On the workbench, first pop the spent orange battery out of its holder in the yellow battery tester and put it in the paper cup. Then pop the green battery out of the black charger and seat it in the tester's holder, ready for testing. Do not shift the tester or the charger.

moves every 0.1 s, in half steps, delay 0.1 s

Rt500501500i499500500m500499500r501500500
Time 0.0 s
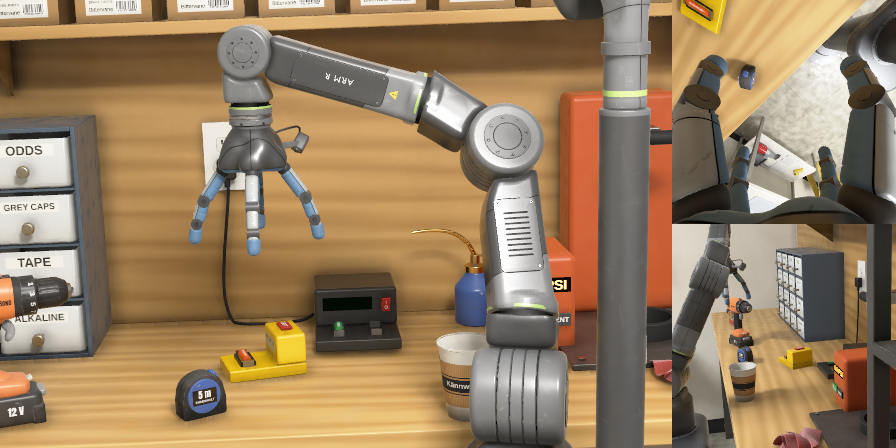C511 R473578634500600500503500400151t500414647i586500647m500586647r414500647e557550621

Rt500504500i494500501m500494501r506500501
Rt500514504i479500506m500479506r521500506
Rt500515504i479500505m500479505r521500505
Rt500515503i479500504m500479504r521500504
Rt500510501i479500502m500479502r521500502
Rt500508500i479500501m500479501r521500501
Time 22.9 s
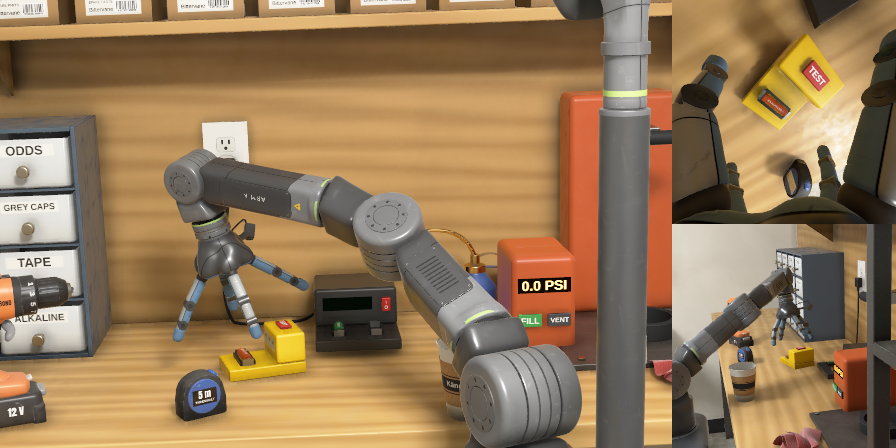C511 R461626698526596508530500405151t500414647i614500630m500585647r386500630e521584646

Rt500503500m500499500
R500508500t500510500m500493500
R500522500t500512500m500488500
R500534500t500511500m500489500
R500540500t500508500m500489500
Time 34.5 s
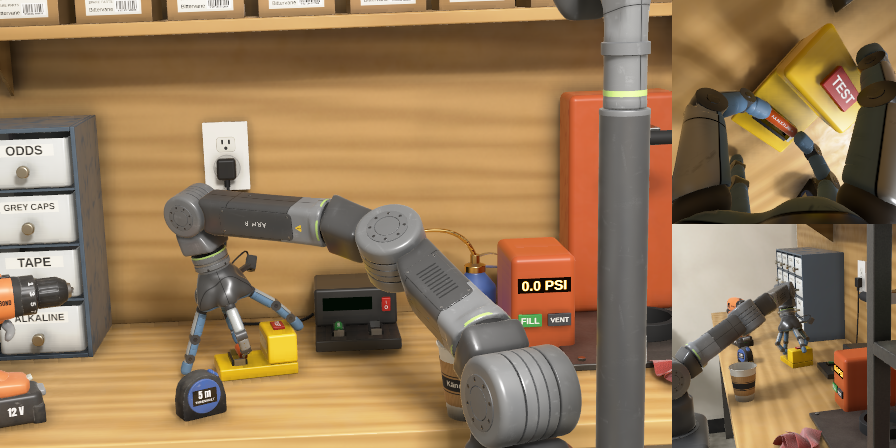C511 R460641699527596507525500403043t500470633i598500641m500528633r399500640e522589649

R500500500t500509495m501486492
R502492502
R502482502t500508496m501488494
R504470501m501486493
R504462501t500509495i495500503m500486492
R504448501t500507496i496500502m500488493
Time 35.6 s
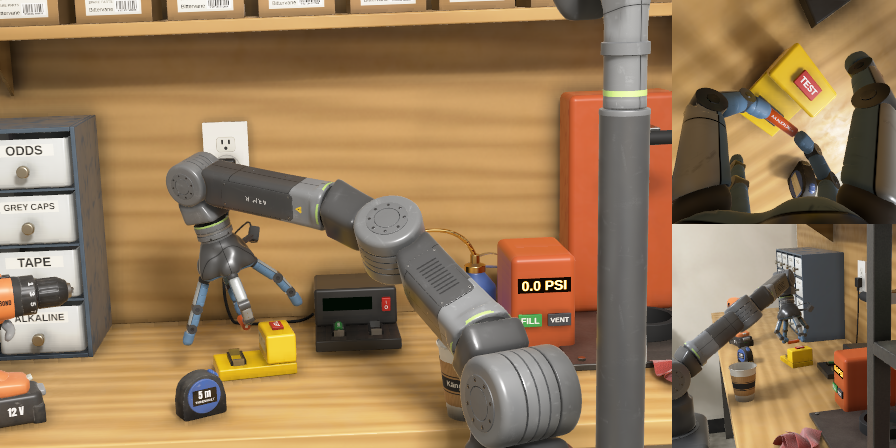C511 R462626698526596507525500403043t500470633i590500645m501528633r399500640e522584647

R593422438499500504500t500504498m499493497e622394468
R607442429497500507500t500505498m500492496e644402466
R618466422496502509500t500506497m500490495e659412458
R621484419494500512500t500507496m500488494
R619494420494500512500t500508496m500487493
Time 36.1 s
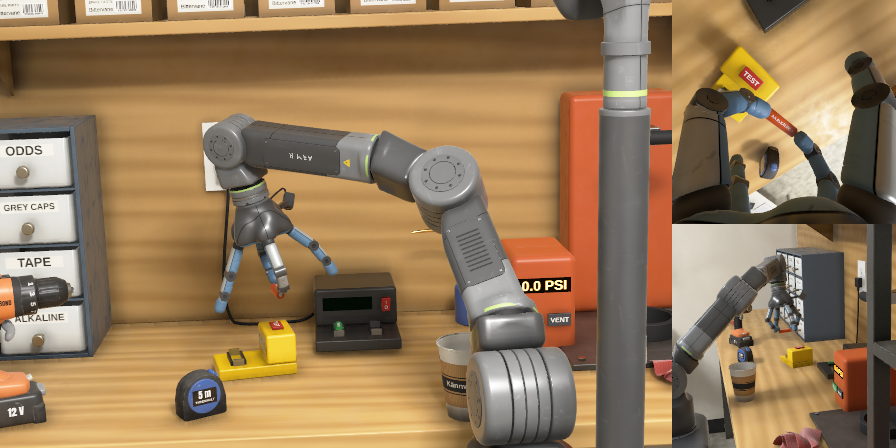C511 R481611685523597507526501403043t500470633i590500645m501528633r399500640e551562639

R614500423494500512500t500509495m500486492
R610502424494500512500e637468436
R610502426494500512500e639488442
R612500425495500513500e643504445
R618498424497502513500e648518440
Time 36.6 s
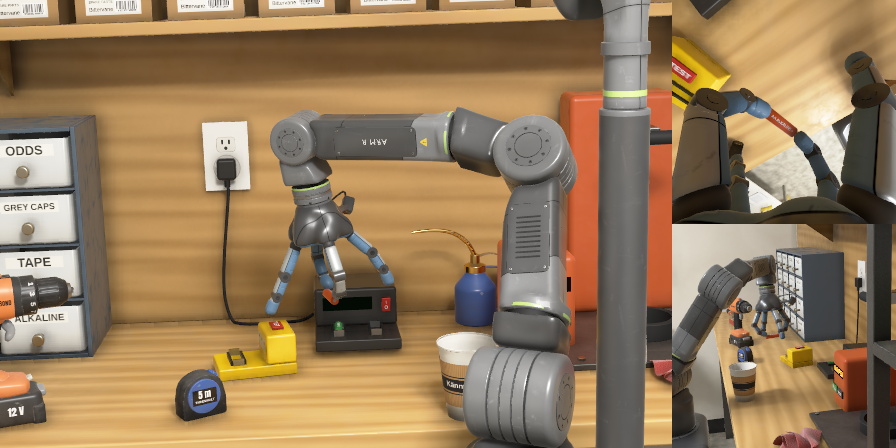C511 R501611672515599504526500403043t500470633i590500645m501528633r399500640e573555628

R624498421497502513500
R629498418495502513500
R629498418495500513500
R628500420495500513500e640578431
R621502426496500511500e626584433
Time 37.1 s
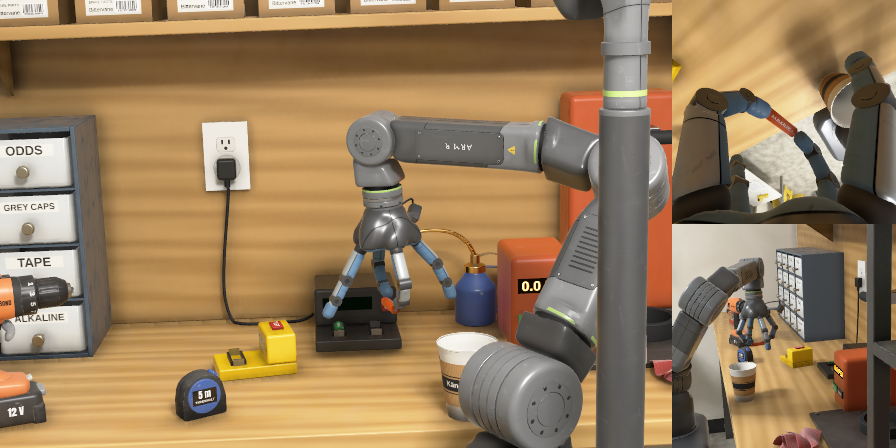C511 R526611654505600502526500403043t500470633i590500645m501528633r399500640e607564613

R606510435496500509500e605582439
R586516446e580570445
R565520459e556554457
R545518471t500508496
R525512484t500506497m500490495
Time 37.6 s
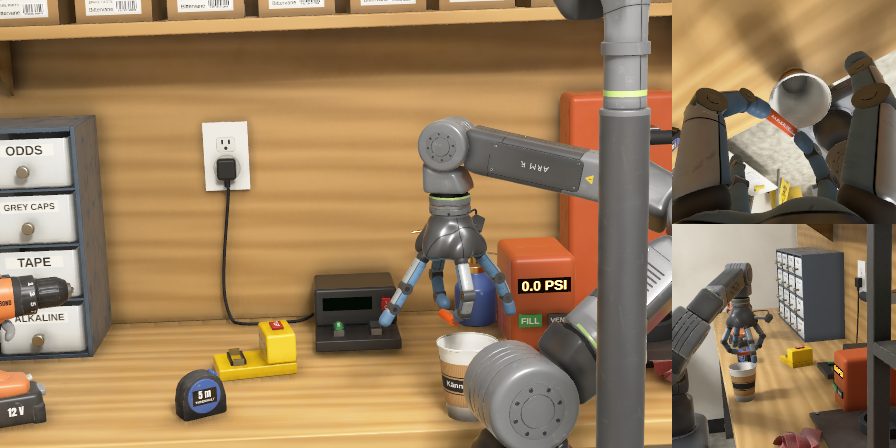C511 R543613643500600500526500403043t500470633i590500645m501528633r399500640e622576603

Rt500504498m500493496
Ri501500500r499500499
Ri502500499
Rt500505498m500492496
Rt500506497i500501500m500491495
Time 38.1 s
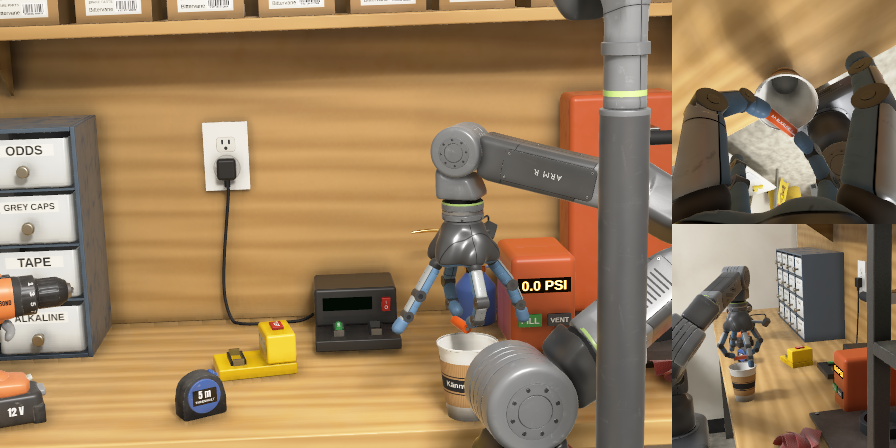C511 R546615641500600500526500403043t500470633i590500645m501528633r401500641e624578601

R500504500t500507496i499500500m500489494r497500498
R502512502t500508496i499500501m500487494
R504524501t500509495m500486493
R504530501r497500498
R504534501500500502500i499500500m500487493
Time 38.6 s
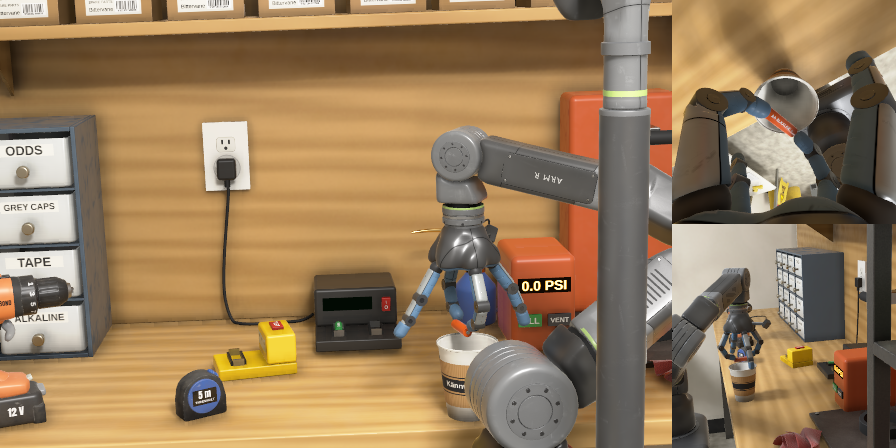C511 R547617641500600500526500403043t500470633i591500645m501528633r402500642e624579601

R504532501t500506497m500491495
R504526501t500504498m500493497
R502518500i501500499
Rt500505497i501500500m500492496
Rt500506497m500491495
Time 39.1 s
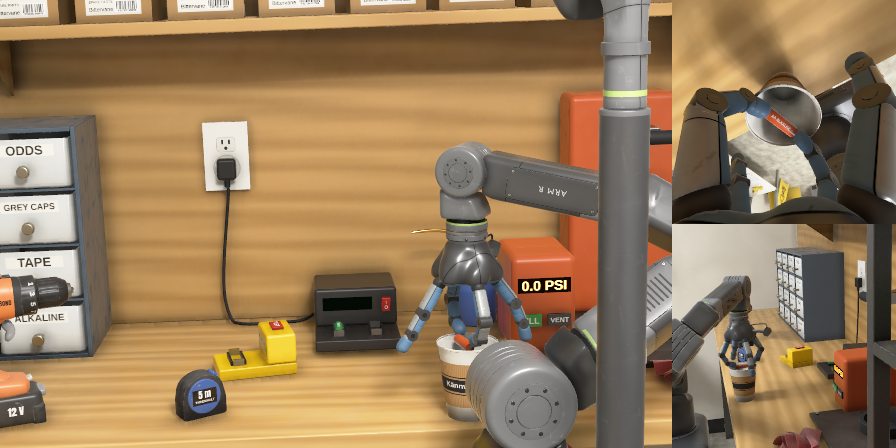C511 R547622641499600500526500403043t500469633i590500645m501528633r402500642e626581600

Rt500505498m500493497
Rt500505497m500491496
Rt500506497m500490495
Rt500504498m500493497r498500499
Rt500501499m500498499r499500500
Rt500499500m500501500
Rt500498500m500502500r501500500
Rt500497500m500503500
Rt500496502i510500495m500506502r493500495
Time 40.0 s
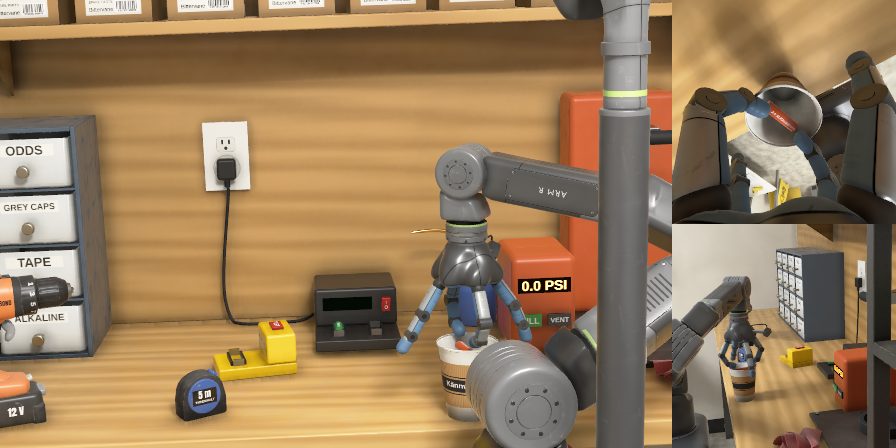C511 R547622641499600500526500403044t500469633i590500645m501528633r402500642e626581600

Rt500498502i515500491r487500491
Ri515500491
Rt500501500i513500491r485500489
Ri510500492
Ri508500494r493500494
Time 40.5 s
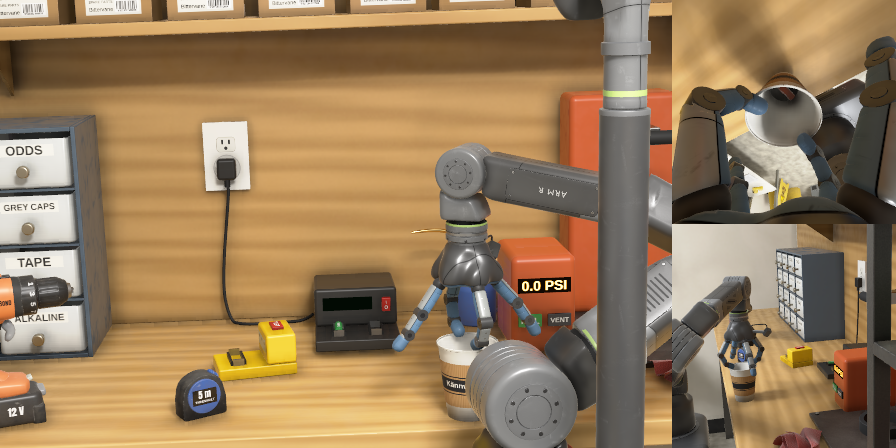C511 R547622641499600500526500403053t500466635i606500636m501534635r394500637e626581600

hold
R500492500r496500496e499502506
R500472500r496500496e495496507
R500448500e491488506
R500430500e487480505
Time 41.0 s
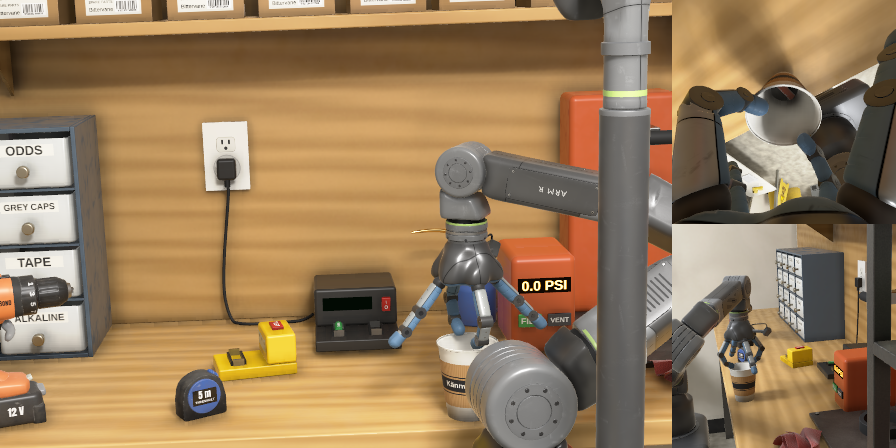C511 R547621641499600500526500403052t500466634i614500629m501534635r390500633e626581600

R500430500
R500448500r494500494
hold
hold
Rr496500496
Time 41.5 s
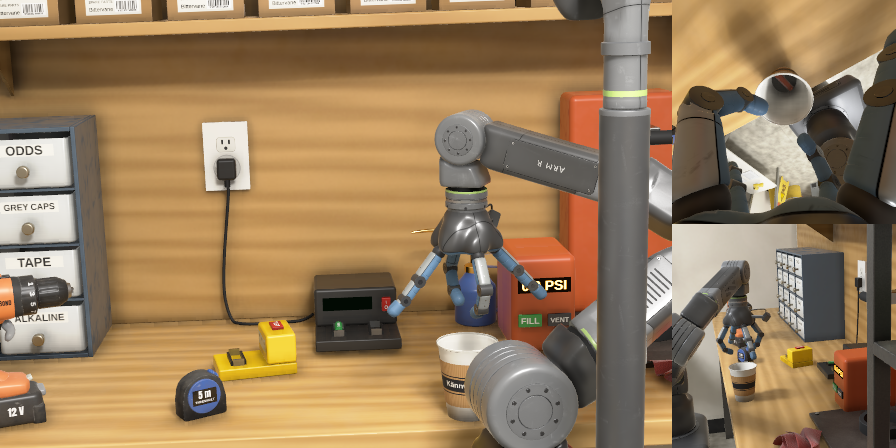C511 R547610641499600500526500403052t500466634i614500629m501534635r389500632e624578601

hold
hold
Rt500497506m499492503r498500498
Ri490500508r508500506
Rt500497505i485500511m500492503
Rt500498502i482500513m500492502r518500512
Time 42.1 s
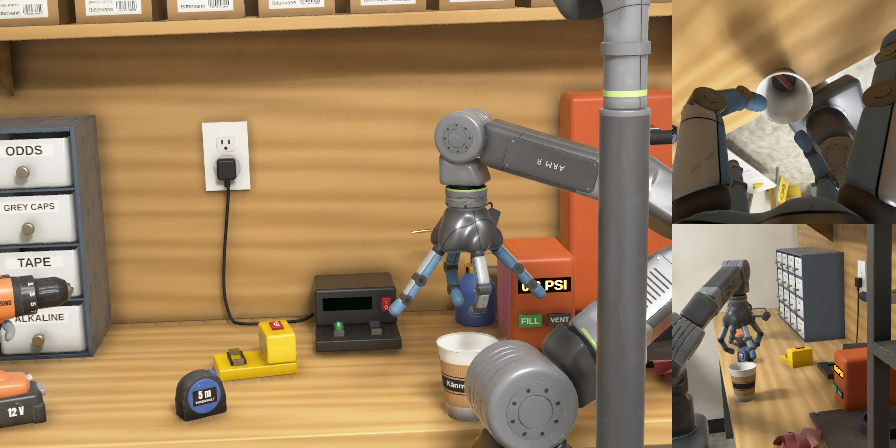C511 R547610641499600500526500403049t500463640i607500636m500527638r397500639e624578601

Rt500498502i481500511m500492502r519500511
Rt500498502i480500510m500492502r519500509
Rt500497502i480500509m500492501r513500506
Rt500496502i479500507m500492501r506500502
Rt500496503i481500505m500492501
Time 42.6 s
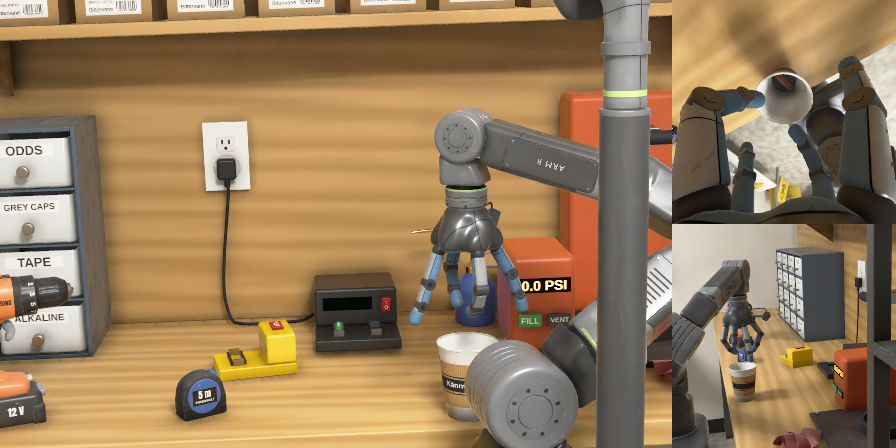C511 R547610641499600500526500403042t500460643i582500650m500518641r422500652e624578601

Rt500495503m500491501
Rt500495502i489500501m500491500r495500498
Ri491500500m500491500
Ri492500500m500491499
Ri492500500m500494499
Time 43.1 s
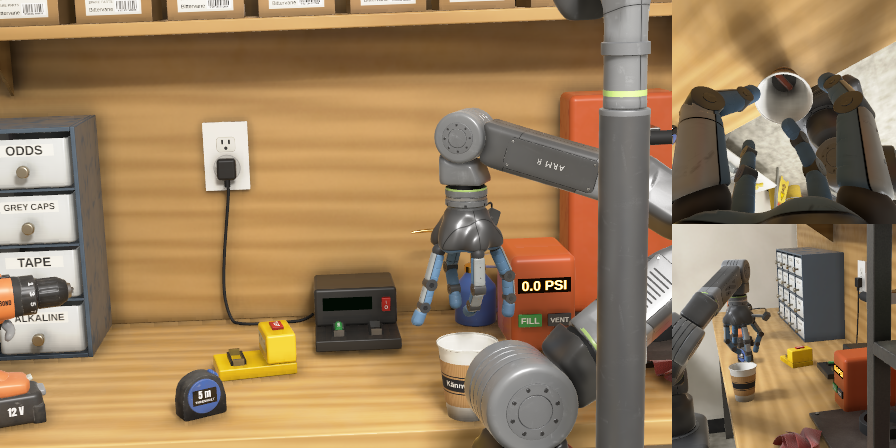C511 R547610641499600500526500403037t500453646i561500653m500506642r425500653e624578601

R498500502i492500499
R488500521502500502500i493500499
R473500543505500503500i494500499
R457502571508500506500i494500498e471478543
R443502591508498508500i494500498e460474558
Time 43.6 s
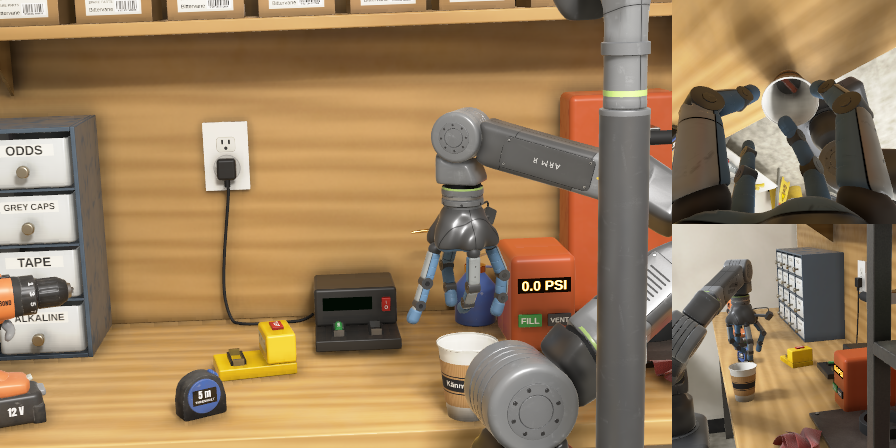C511 R544610646498600502526502403033t500453646i549500652m500501641r425500652e622576604

R430502610510498510500i494500498e452474568
R422502620513498511500i494500498e443472572
R418502627513498511500i494500497e437474574
R417502631513498511500i494500497e435478574
R417502633513498513500e431484577
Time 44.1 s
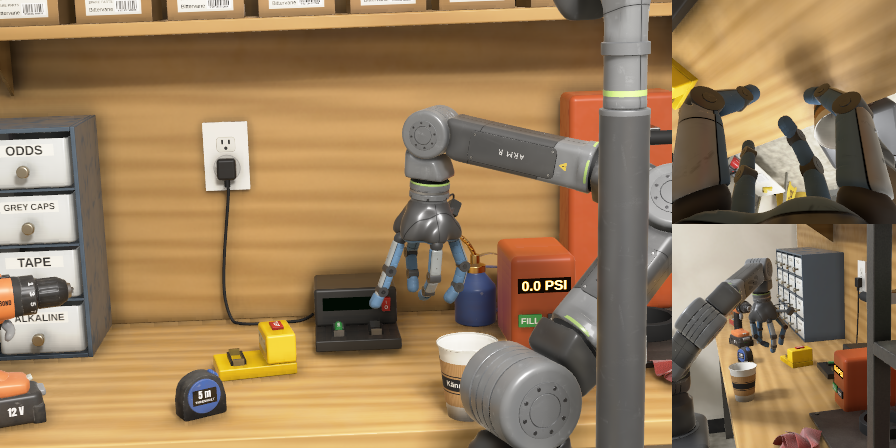C511 R532610667492599507526509404033t500453646i540500648m500501641r424500652e614571615

R415502634515500513500e429492575
R415502634515500513500e429498575
R415502634515500513500e425506576
R417506631515498513500
R420510629513498511500
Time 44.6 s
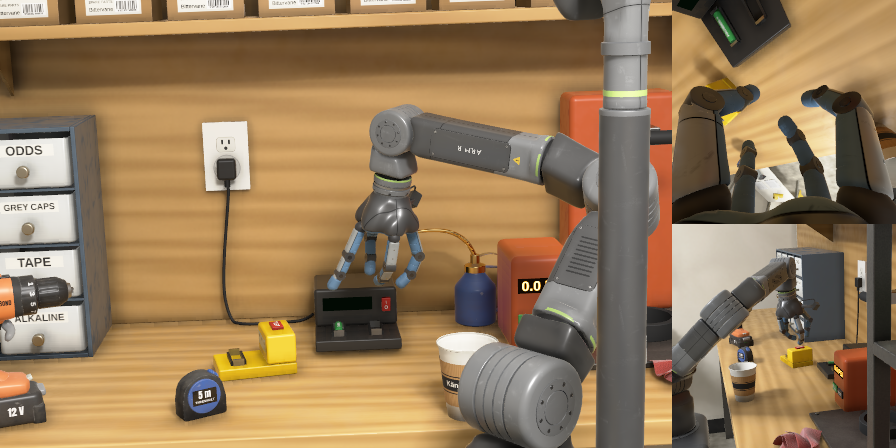C511 R514611695483597516526520406033t500453646i538500647m500501641r424500652e597570633

R426528617512498510500
R435546603510498508500
R450566579508500506500
R462580558
R474586541
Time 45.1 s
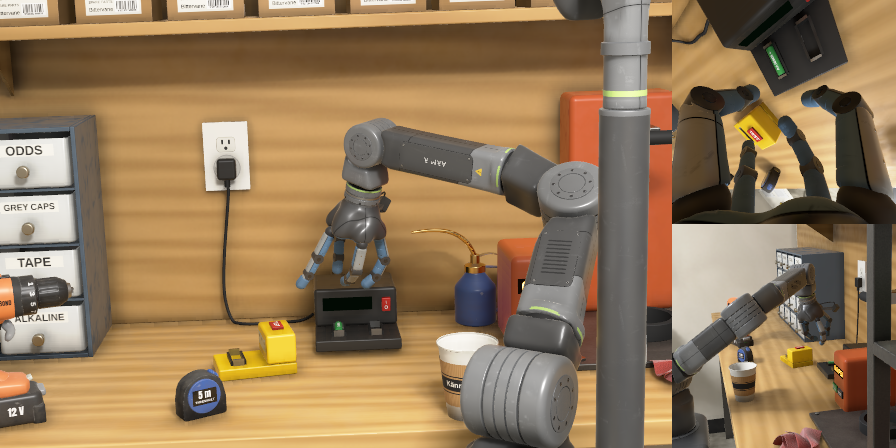C511 R502617713479595521526527407033t500453646i538500647m500501641r424500652e587574643

R480584529
R486570522
R489554515
R494534510
hold
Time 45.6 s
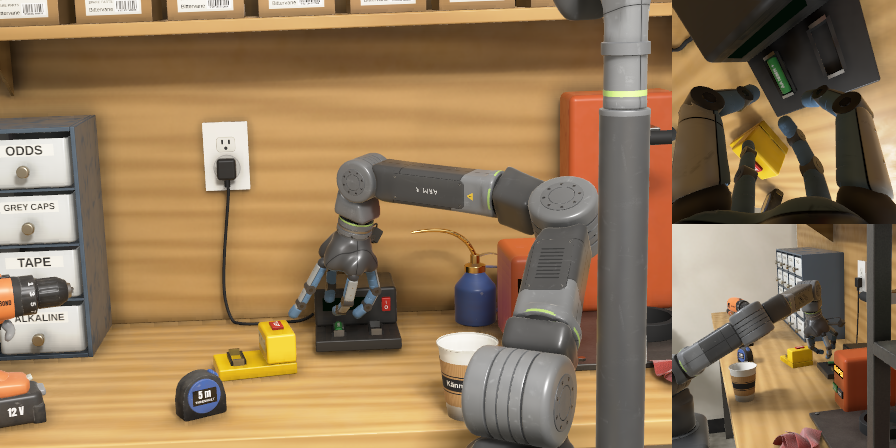C511 R499631719478595522525527407033t500453646i538500647m500501641r424500652e585580648

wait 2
R500500500
hold
Rr492500497
hold
Rr502500500
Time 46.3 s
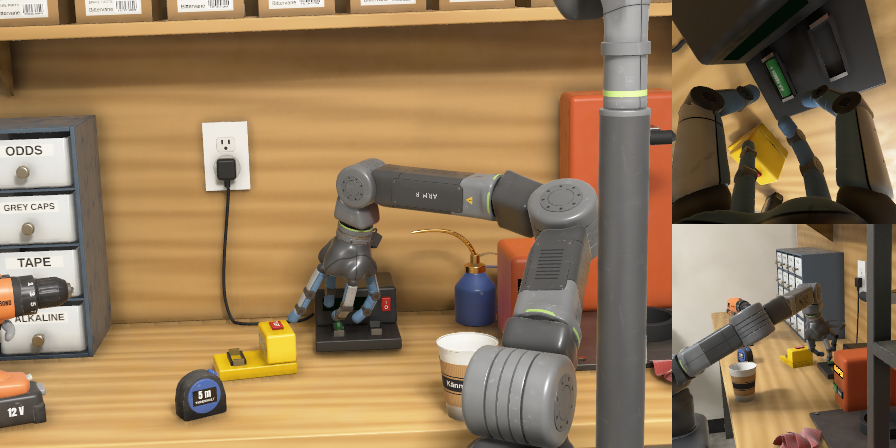C511 R499633719478595522525528407033t500453646i538500647m500501641r424500652e584581649

hold
hold
Rr498500499
hold
hold
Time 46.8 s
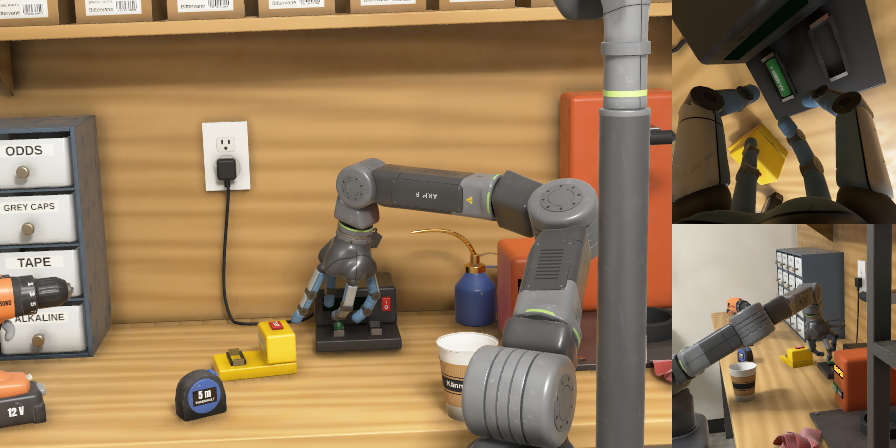C511 R499633719478595522525528407033t500453646i538500647m500501641r430500654e584581649

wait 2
Rr491500497
Rr501500500
Rr502500501
hold
Rr501500500
Rr503500500
Rr506500501
